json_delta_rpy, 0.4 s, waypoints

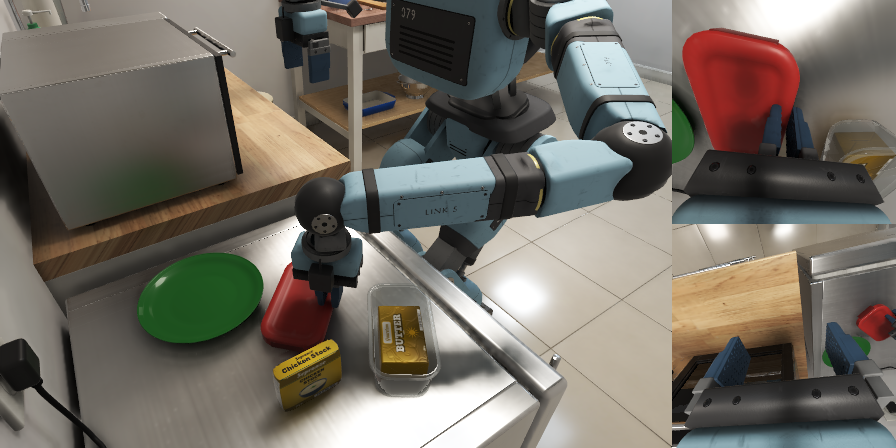R 504 81 1117, 0 0 -100, 0 100 0, 94. L 659 416 881, -4 -5 -100, -71 70 0, 11. Camera 886 834 1376, -40 -69 -60, -85 52 -3

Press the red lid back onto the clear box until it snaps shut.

{"right": {"position": {"x": 0.4, "y": 0.1, "z": -0.2}}, "left": {"position": {"x": -3.6, "y": 10.0, "z": 86.0}, "rotation": {"roll": 2.6, "pitch": -1.9, "yaw": 1.8}, "grip": 0.00}}
